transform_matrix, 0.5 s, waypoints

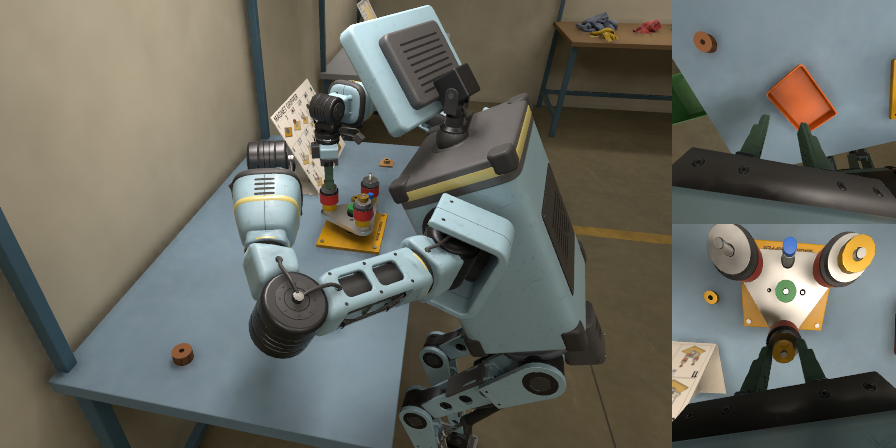R 462 -88 163, 0 0 -100, -47 88 0, 36. L 401 300 205, 1 0 -100, -33 -94 0, 40. Base. Camera -20 932 774, 34 -76 -56, -91 -41 -1
right matrix: -0.881 -0.473 -0.004 0.462 -0.473 0.881 0.002 -0.088 0.002 0.003 -1.000 0.163; gripper: 0.036
left matrix: 0.944 -0.329 0.007 0.401 -0.329 -0.944 0.003 0.300 0.006 -0.005 -1.000 0.205; gripper: 0.040
base: 0.000 0.000 0.000

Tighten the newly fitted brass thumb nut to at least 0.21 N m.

right matrix: -0.764 -0.646 -0.001 0.463 -0.646 0.764 0.007 -0.088 -0.004 0.006 -1.000 0.163; gripper: 0.017
left matrix: 0.944 -0.329 0.008 0.401 -0.329 -0.944 0.003 0.300 0.006 -0.005 -1.000 0.205
